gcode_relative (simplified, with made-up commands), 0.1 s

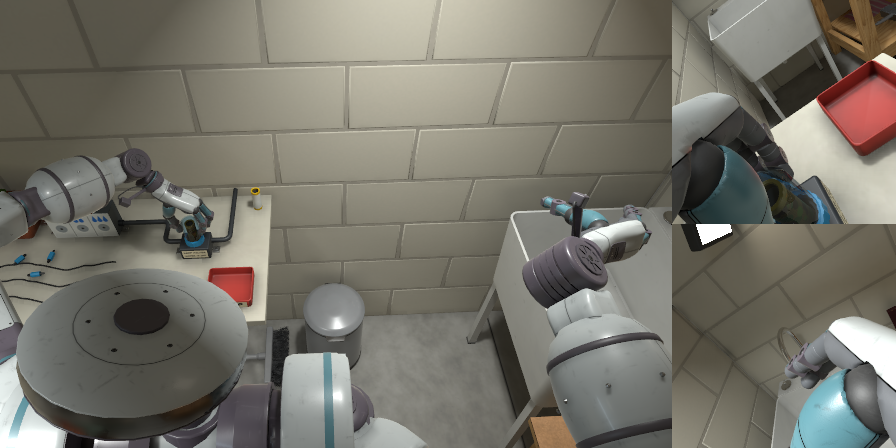R 378 -679 570, 91 -12 -40, -16 -98 -8, 119, tips 21 -14 152, 30 130 154, 6 130 155. L 761 190 112, -1 1 -100, 4 100 1, 42, tips 21 -26 153, 30 -89 154, 5 -90 154. Base. Camera -195 -202 1205, 66 -3 -75, -4 -100 0

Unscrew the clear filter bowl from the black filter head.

T2 G91 G1 X0.0 Y0.0 Z0.0 A-0.1 B-0.1 C8.4 S27.4
